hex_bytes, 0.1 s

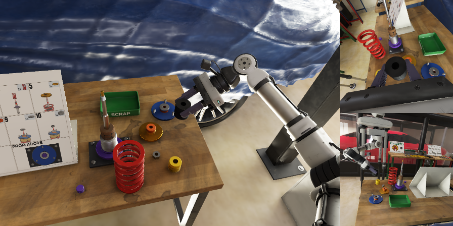R 92 529 527, -76 61 -21, -28 -2 96, 47. Camera 1446, 7 73 68, 99 -10 0

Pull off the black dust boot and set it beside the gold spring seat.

70380389F7DF8037F7B60
